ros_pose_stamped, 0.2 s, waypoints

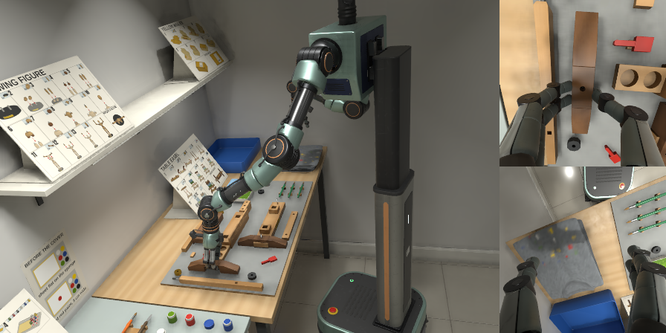R 433 -237 233, 0 0 -100, 0 100 0, 126, tips 0 -75 146, 12 74 147, -12 74 147. L 345 621 58, 10 3 -99, 31 -95 0, 24, tips 0 20 145, 12 -21 146, -12 -21 146. Base. Camera -568 1460 992, 57 -71 -42, -81 -57 -15
right_pose: {position: {x: 0.4330, y: -0.2365, z: 0.2332}, orientation: {x: 0.000, y: -1.000, z: 0.001, w: 0.001}}
right_gripper: {position: 0.1261}
right_thumb: {thumb_x: 0.0000, thumb_y: -0.0749, thumb_z: 0.1456}
right_index: {index_x: 0.0115, index_y: 0.0736, index_z: 0.1467}
right_middle: {middle_x: -0.0115, middle_y: 0.0736, middle_z: 0.1467}
left_pose: {position: {x: 0.3445, y: 0.6207, z: 0.0584}, orientation: {x: -0.986, y: -0.156, z: -0.052, w: 0.006}}
left_gripper: {position: 0.0244}
left_thumb: {thumb_x: 0.0000, thumb_y: 0.0203, thumb_z: 0.1449}
left_index: {index_x: 0.0115, index_y: -0.0211, index_z: 0.1462}
left_middle: {middle_x: -0.0115, middle_y: -0.0212, middle_z: 0.1462}
base: {forward: 0.0000, left: 0.0000, turn_left: 0.000}

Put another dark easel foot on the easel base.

right_pose: {position: {x: 0.4324, y: -0.2367, z: 0.2334}, orientation: {x: 0.000, y: -1.000, z: 0.001, w: 0.000}}
left_pose: {position: {x: 0.3406, y: 0.6095, z: 0.0907}, orientation: {x: -0.986, y: -0.156, z: -0.049, w: 0.009}}
left_gripper: {position: 0.0093}
left_thumb: {thumb_x: 0.0000, thumb_y: 0.0037, thumb_z: 0.1383}
left_index: {index_x: 0.0115, index_y: -0.0076, index_z: 0.1417}
left_middle: {middle_x: -0.0115, middle_y: -0.0077, middle_z: 0.1417}
